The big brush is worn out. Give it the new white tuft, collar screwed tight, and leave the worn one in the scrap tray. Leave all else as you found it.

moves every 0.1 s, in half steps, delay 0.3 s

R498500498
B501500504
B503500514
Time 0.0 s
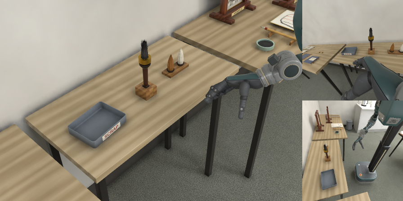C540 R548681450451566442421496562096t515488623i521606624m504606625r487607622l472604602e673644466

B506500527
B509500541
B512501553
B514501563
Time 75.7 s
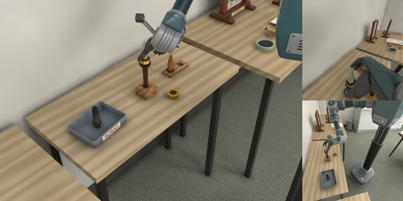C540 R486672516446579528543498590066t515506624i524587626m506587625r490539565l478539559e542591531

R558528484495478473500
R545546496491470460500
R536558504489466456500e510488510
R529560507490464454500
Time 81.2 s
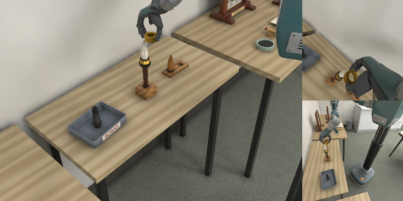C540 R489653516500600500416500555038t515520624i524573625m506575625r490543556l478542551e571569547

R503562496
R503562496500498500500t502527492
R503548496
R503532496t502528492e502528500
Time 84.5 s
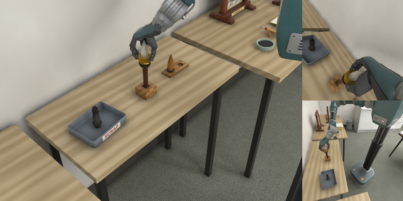C540 R485677516500600500408500539038t515520624i524573625m506574625r490543556l478542551e567583545

R498502498502598500500
R498502498502602498500
R500500500500602498500
R502500500500604498500
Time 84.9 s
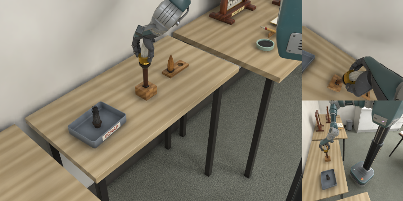C540 R484677516500600500439500579038t515520624i524573625m506574625r490543556l478542551e560587542

R500500500502604498500
R500500500502602498500
R500500500502602500500
R502502500500602500500e462518461
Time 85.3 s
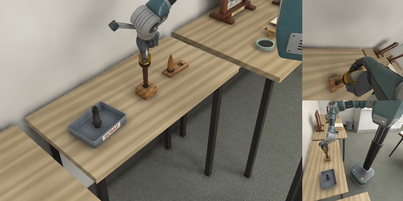C540 R484677517500600500509500600038t514520624i524573625m506574625r490543556l478542551e547594534

R502502500500602500500e461506465
R502500500500602500500e464494471
R502500500500602500500
R500500500500604500500
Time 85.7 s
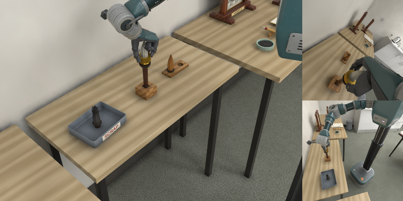C540 R484677517500600500574500567038t514520624i524573625m506575625r490543556l478542551e538599525

R502500498500604500500
R502500498502602500500
R502500498502602500500
R502500498500602500500
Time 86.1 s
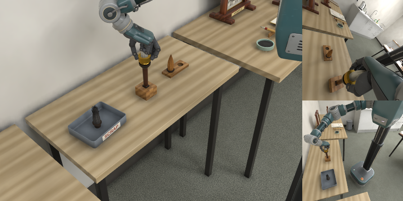C540 R484677517500600500600500497038t514521624i524573625m506575625r490543556l478542551e534600520

R504500501500602502500
R504500499502602500500
R502500498502602500500
R501500496502602502500
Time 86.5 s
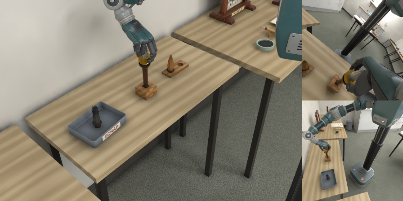C540 R485677517501600500571499430038t514521624i524573625m506575625r490543556l478542551e538603523

R503500496502602502500
R503500496500602502500
R503500496500594502500
R500500498502578502500
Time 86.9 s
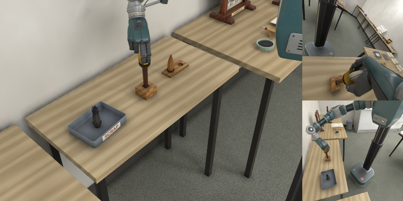C540 R485677517500600500505500400038t514521624i524573625m506575625r490543556l478542551e555606533

R501498496502558502500t504528491
R501498496500538500500
R501498496500522500500
hold
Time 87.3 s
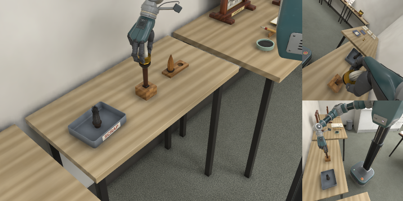C540 R485677517500600500445500417038t514520624i524573625m506575625r490543556l478542551e572604541

Rt503530491i497486497
hold
Rm500484495
Rt501516497i499492499m500492498
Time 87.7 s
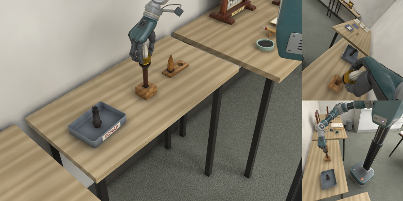C540 R485677517500600500434500425038t516521624i524573625m506575625r490543556l478542551e576603542

R500500498500498500500t499500500i501500500m500499500
R498500498500494500500t500499500i501501500m500501500
R501500496500490500500t500499500i500502500m500502500
R501500496500482500500t500499500i500502500m500502500
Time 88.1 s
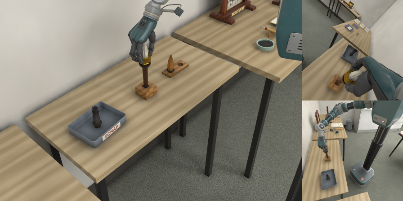C540 R485677517500600500434500425039t516520624i523574626m505575625r490543556l478542551e576603542

R502498498500470500500t500498500i500503500m500503500
R500498498500456500500t500492500i500507500m500506500r500498504l500500502
R500498498502440500500t500494500i500505500m501504500r500499504l500499503
R501500496500422500500r500498507l501498506
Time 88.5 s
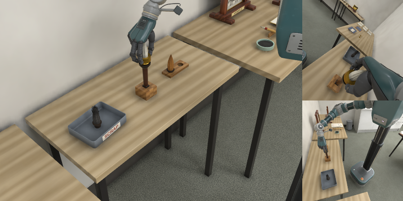C540 R485677517500600499442499418044t516517624i524576626m505577625r490543556l478542551e574604542

R503498496500406500500
R502498498500396500500r500500503l500500503
R502498498500394500500r500500502l500500502
R502498498500394500500r500500502l500500502
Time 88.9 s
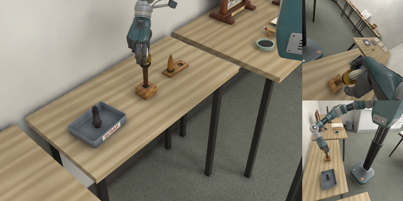C540 R485677517500600499487499401055t515511624i524582626m506582625r490541562l479540556e564606538

R502498498502394500500
R502498500502394500500r500500501
R502498500502394498500
R502498500502394498500
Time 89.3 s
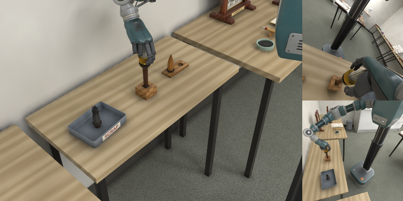C540 R485677517499600499560500420055t515511624i524582626m506582625r490541565l478540559e545605528

R500500498502394500500
R500500498500394500500
R502500498500394500500
R502498498500394500500
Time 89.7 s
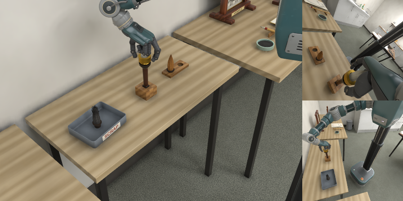C540 R485677517500600500599500485055t515511624i524582626m506582625r490541566l478540559e535602521

R501498496500394500500
R501498496500394500500
R501498496500396500500
R501500496500396500500
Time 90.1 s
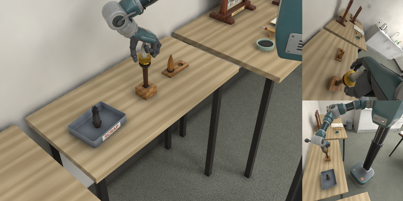C540 R484677517500600500580500559055t515511624i524582626m506582625r490541566l478540559e536598523

R501498496500396502500
R503498496498396502500
R503498496498396500500
R501498496500394500500
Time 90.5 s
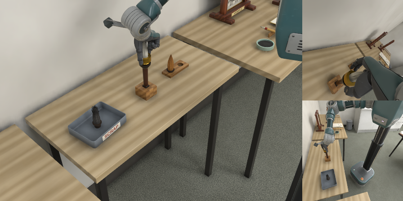C540 R484677517500600500515500599055t515511624i524582626m506582625r490541566l478540559e541592530

R501498496500394502500
R503498496500404502500
R503498496500420502500
R500498498498440502500
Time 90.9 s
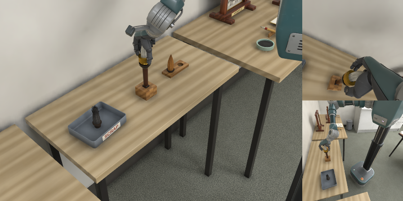C540 R484677517500600500442500581055t516511624i524582626m506582625r490541566l478540559e553585539

R498498500498460502500e532498512
R500500500500478500500
R502500498
hold
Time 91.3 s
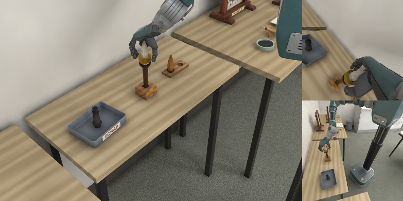C540 R484677517500600500408500539055t516511624i524582626m506582625r490541566l478540559e563580545

hold
R500498498500502500500t499506500i500494500m500494500
R500498498500506500500t499512500i500489500m500489500
R500498498500508500500t500512500i500489500m500489500
R501498496500510500500t501509499i499497499m500497499
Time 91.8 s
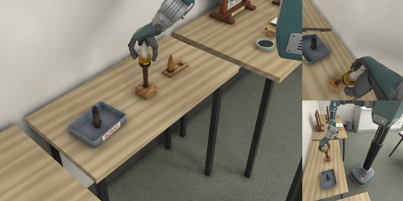C540 R484677517500600500406500533055t516511624i524582626m506582625r490541566l478540559e566581545

R501498496500514500500t502524494i498491497m499491496r500500497l501500498
R500500498500522500500t504538486i498484495m499484493
R500498498502538500500t504539486i498481495m499482493r500500497l501500497
R500498498502554500500t505540485i498478495m500479493r500500497
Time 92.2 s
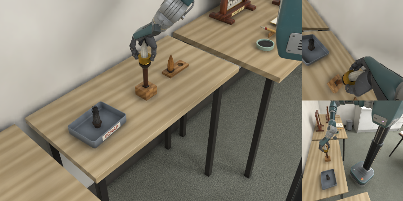C540 R484677517500600500408500538041t515518625i524574626m507574626r490541566l478540559e565581545

R500498498500574500500i498478494l500500498
R500498500500590500500t505538486i498479495m500480493r500500497l500500498
R500498500502598500500t504534488i498482495m499482494l500500498
R500498500502600498500t504531490i498484496m499484495r500501497l500501498e436528458
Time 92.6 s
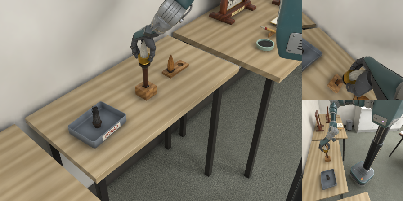C540 R484677517500600500421500561038t514521624i524574625m506574625r490541562l479540556e561584543

R500498500502602498500t504528492i498486497m499486496l500501498
R502498500502602498500t504526493i498487497m500487496r500501498l500501498
R502498498502602498500t503524493
R502498498502602500500t503523494i498488497m500488496r499501499l500501499
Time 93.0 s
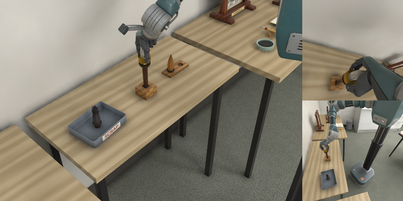C540 R484677517500600499478500597038t514520624i524573625m506574625r490541559l479540553e550590536

R502498498500600500500
R502500500500600498500t504527493i498486497m499486496r500501499e468518464
R502498500500600498500t504530492i498485497r500501499e469506468
R502498498502600500500t504531491i498484497m500485495
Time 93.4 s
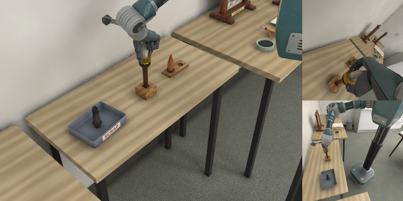C540 R484677517500600500550500587039t514520624i524573625m506574625r490542557l478541551e540597528

R502498498502600500500
R503498496502600500500
R502498498500600500500t504529491i499484496
R502498498500600500500
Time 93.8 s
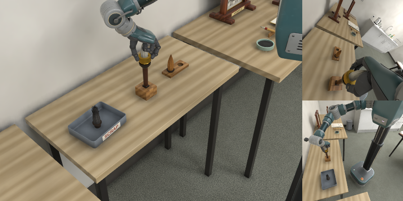C540 R484677517500600500595500531039t514520624i523574625m506574625r490543556l478542551e535600521

R502498498502600500500t503528492i498485496m499486495
R502498498502600500500
R503498496502600502500t504527493i498486497
R503498496502600502500m500487496
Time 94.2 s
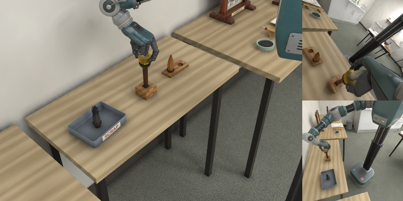C540 R485677517501600500591499459038t514520624i524573626m507574625r490543556l478542551e536603521

R503498496500600500500
R503498496500600500500
R503498496502600502500
R503498496502598502500
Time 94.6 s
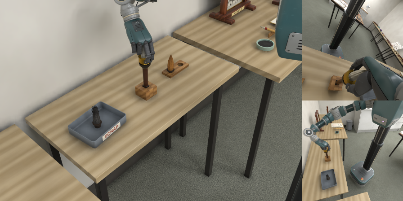C540 R485677517500600500539500408039t515520624i524574625m506573625r490543556l478542551e548606529

R501496496502584502500e579500526
R501496496502568502500
R501498496502548502500
R501498496500530502500
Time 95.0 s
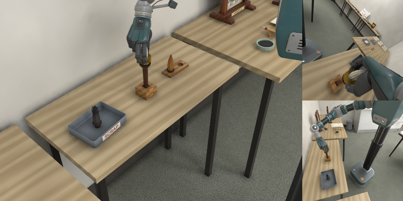C540 R485677517501600500468500405039t515520624i524573625m506573625r490543556l478542551e567607538

R501498496500514500500
hold
hold
Rt501521495i499490498m500490497
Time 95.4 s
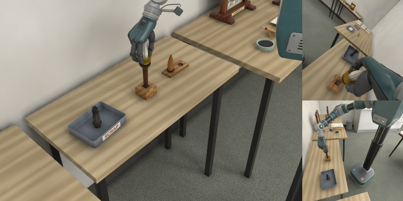C540 R485677517500600499435499424039t515520624i524573625m506573625r490543556l478542551e577606541

R503498496500496500500t500507499i500496499m500497499
R502496498500490500500t500499500i500501500m500501500
R500496498500486500500t500499500i500501500m500501500
R501498496500476502500t500499500i500502500m500502500
